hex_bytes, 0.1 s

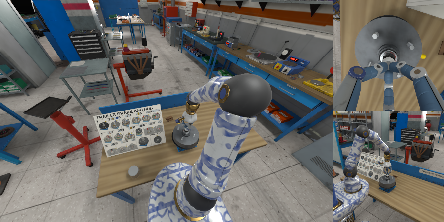R 142 611 446, 0 100 0, -1 0 100, 5, tips 0 -11 146, 9 5 146, -9 6 146. Base. Head -15 46. Camera 1616, 0 72 70, 100 0 0

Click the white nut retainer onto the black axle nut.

7FC7FD822800800800F698008107FB7F57F27F780F7F37F6800800800800800
